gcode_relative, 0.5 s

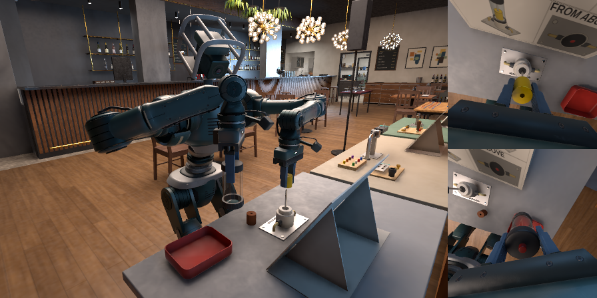R 410 -267 274, 0 0 -100, 54 -84 0, 55. L 416 -7 165, 0 0 -100, 0 -100 0, 33. Base. Camera 812 -697 512, -68 68 -29, 71 70 -2

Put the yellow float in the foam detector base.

T1 G91 G1 X0.0 Y0.0 Z0.0 A0.0 B0.0 C0.0 S45.5
T2 G91 G1 X-0.4 Y-0.6 Z-11.4 A0.0 B0.0 C0.0 S27.3
